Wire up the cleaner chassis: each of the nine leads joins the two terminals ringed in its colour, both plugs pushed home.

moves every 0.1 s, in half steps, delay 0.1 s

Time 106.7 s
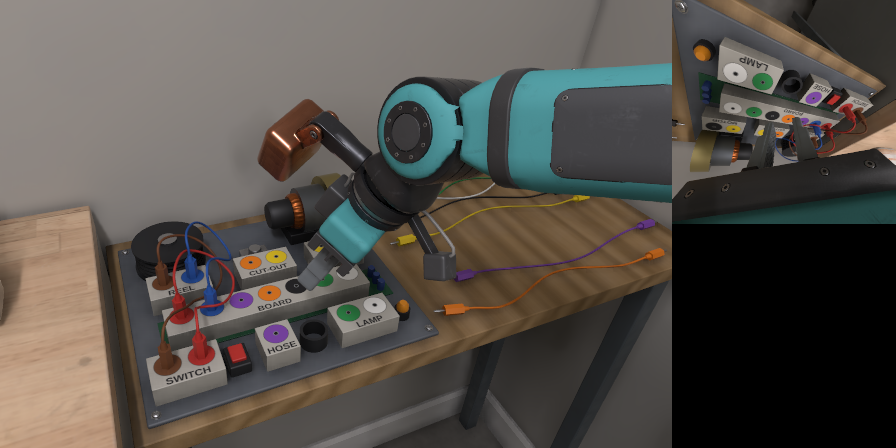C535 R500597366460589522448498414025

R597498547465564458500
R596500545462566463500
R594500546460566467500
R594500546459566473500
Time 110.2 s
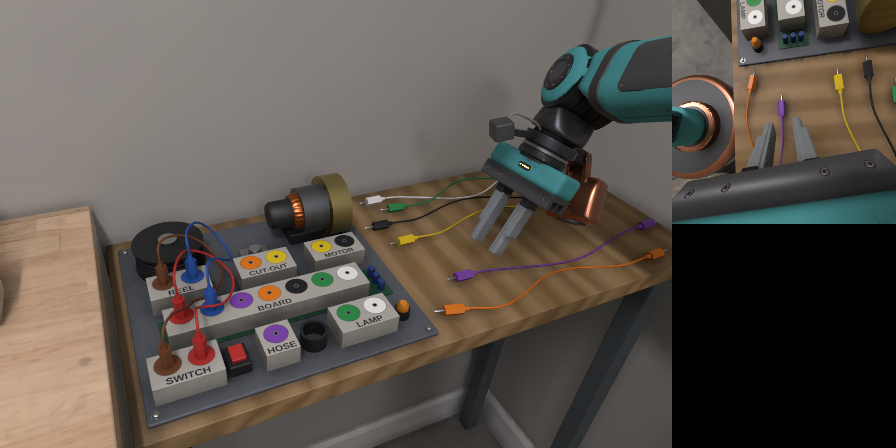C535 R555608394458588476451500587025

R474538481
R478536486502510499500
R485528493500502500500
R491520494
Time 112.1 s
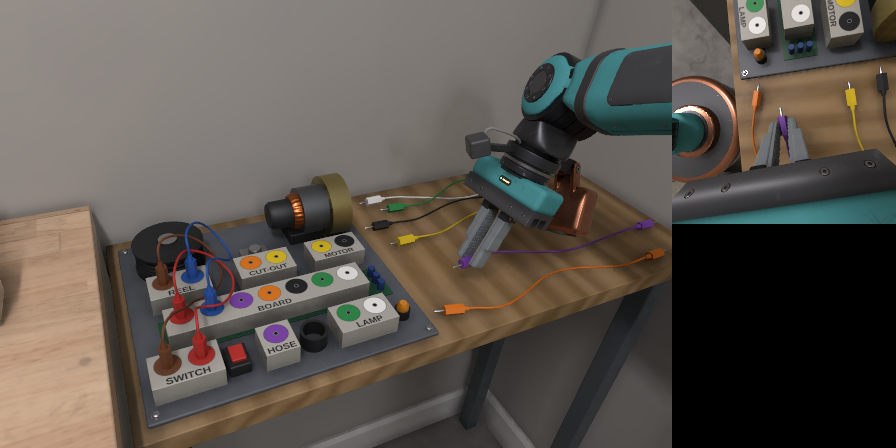C535 R549607388465591478446500584013

R485442459515420487500
R478450459520420486500
R470460458524422488500
R464468457527424490500
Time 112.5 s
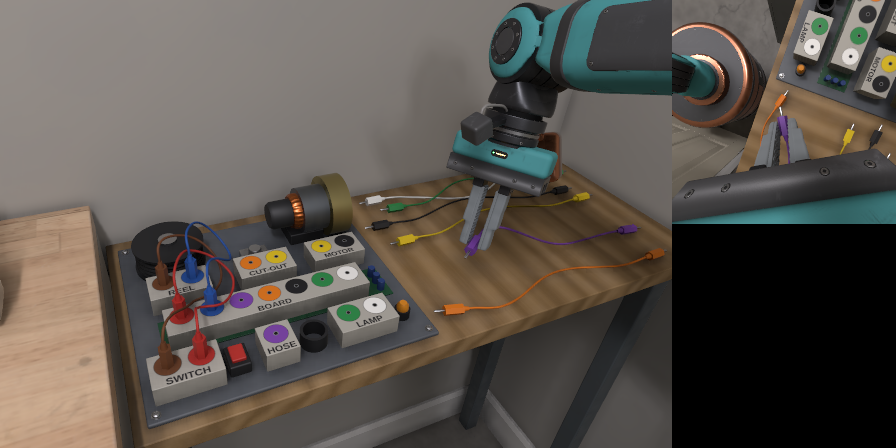C535 R546596381485595474413500550013

R456476455531426495500
R450480454535426497500
R443488455537428501500
R439492455538428505500
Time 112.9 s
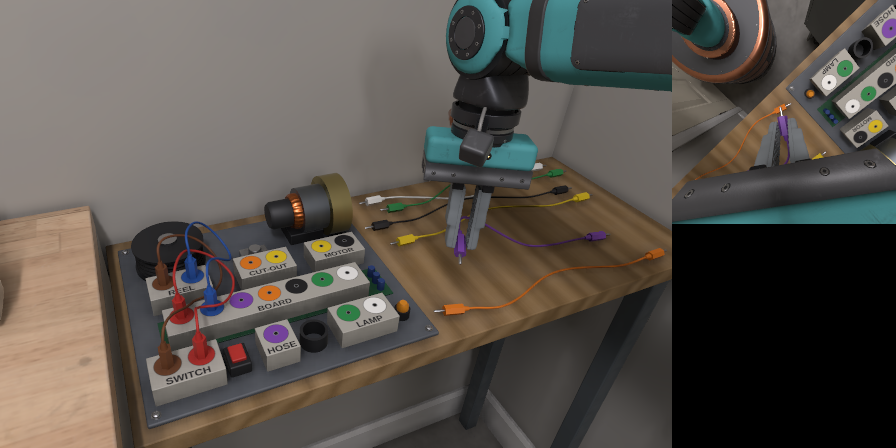C535 R539592373499599489400500505013

R433496457540430511500
R429498462540430515500
R426496469542434521500
R424498476541434527500
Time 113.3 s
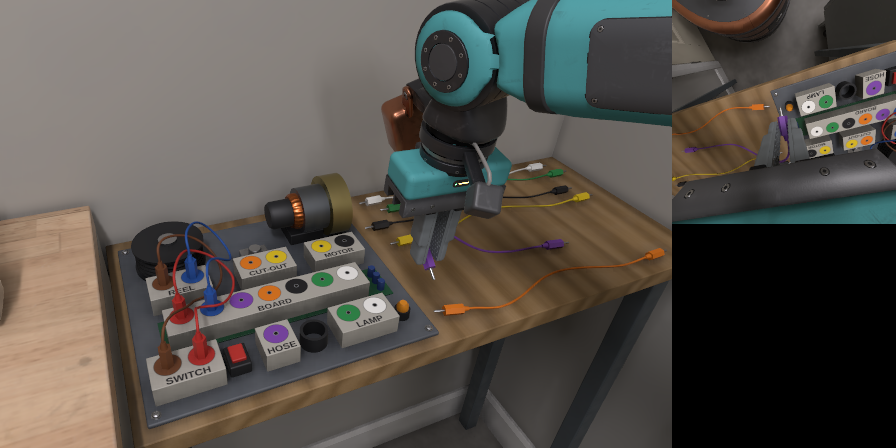C535 R526591365494599515410501457013

R419498486542438534500
R417498493541440540500
R416498506538446544500
R419498514535450546500
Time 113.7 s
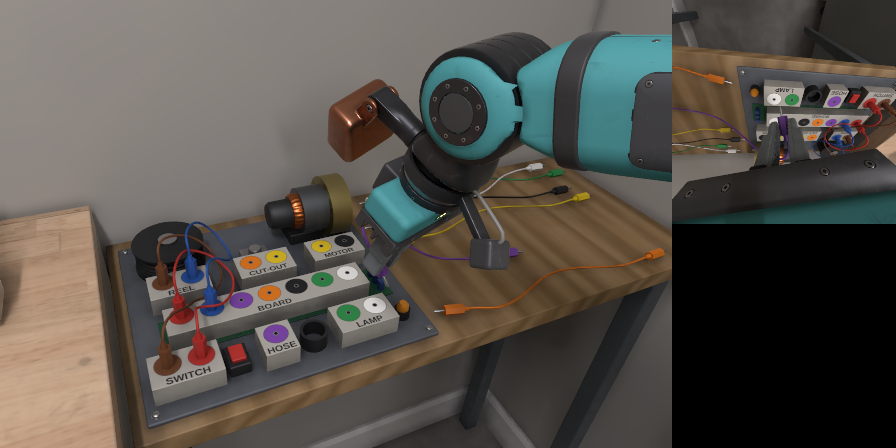C535 R513591363470591530429500429013

R425498519530458545500
R433500520523466543500
R441502517518472539500
R441504517515476536500
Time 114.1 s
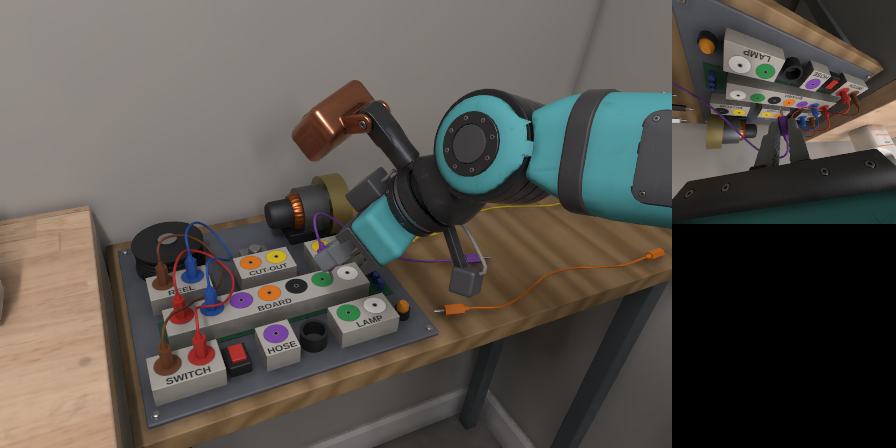C535 R499591365440573533452500412013

R436512514514478534500
R429520511514480534500
R430528505511484529500
R437532501509492523500
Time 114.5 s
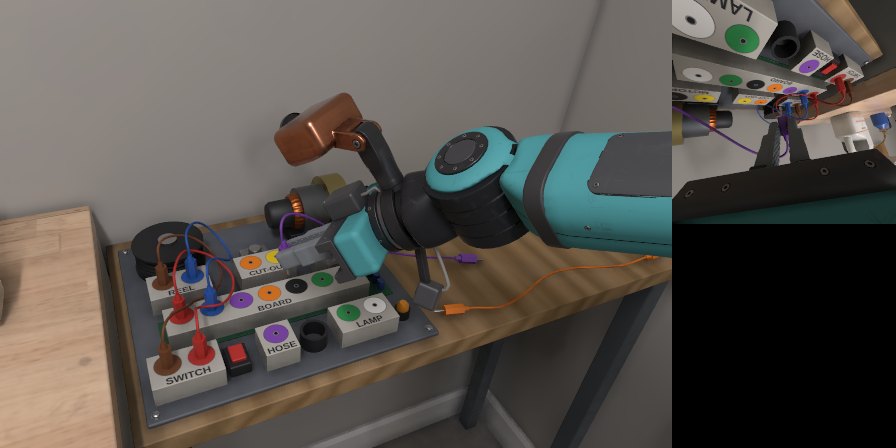C535 R488593368422556529465500406013

R448532495505496514500
R461532493503500508500
R475526496501500504500
R486520498
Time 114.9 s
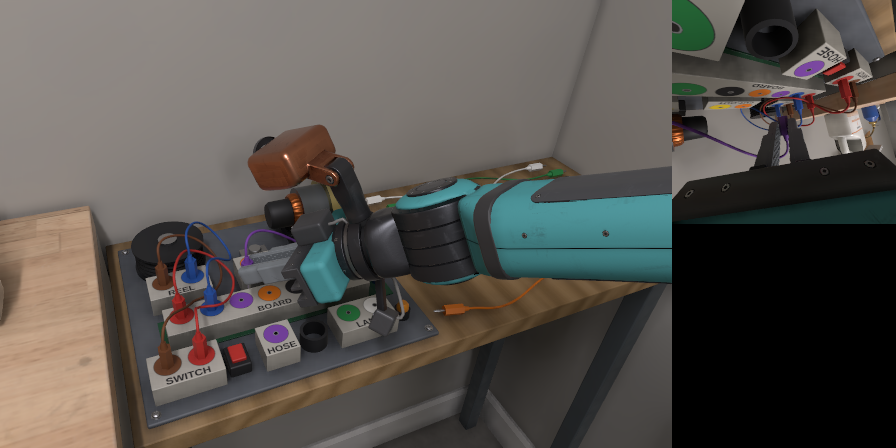C535 R478600368416546528469500405013

R493512497
hold
hold
hold
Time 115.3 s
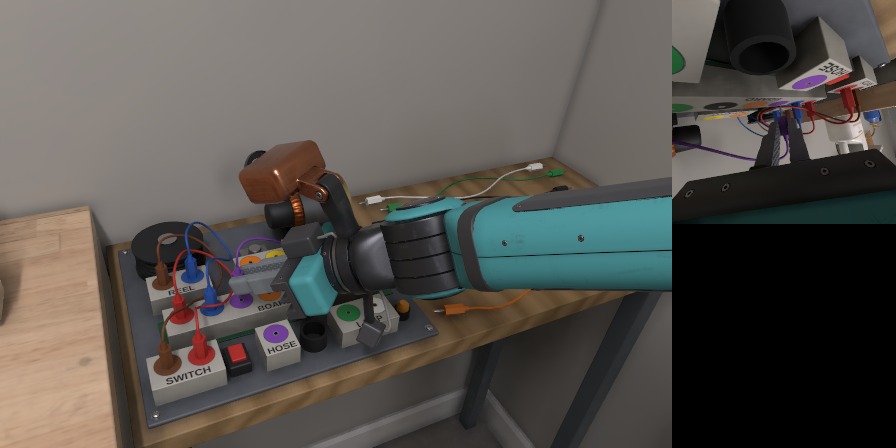C535 R476603368415545528469500405013

hold
hold
hold
R504496499
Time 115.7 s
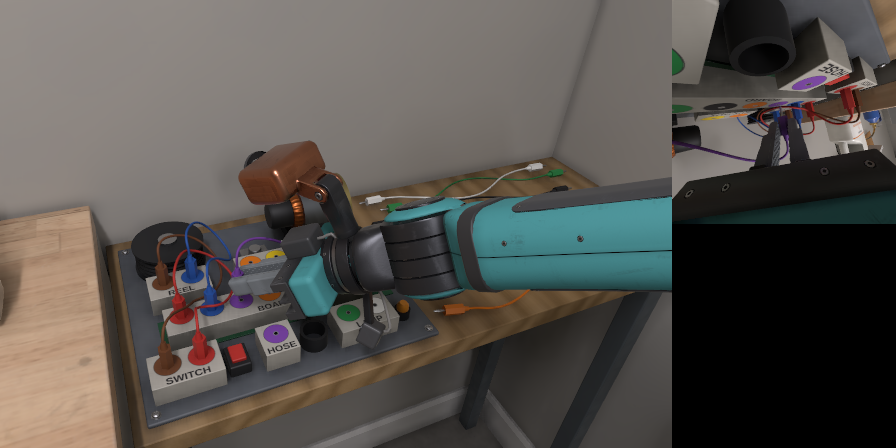C535 R476603368415546528469500405013

hold
hold
R502498499
hold
hold
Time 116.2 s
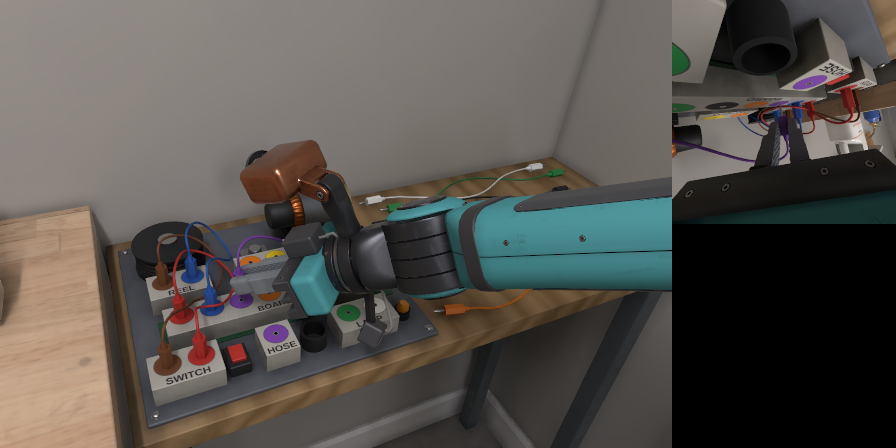C535 R476603368415546528469500405013

R502500499
hold
R503504500
R502506499
R502510499
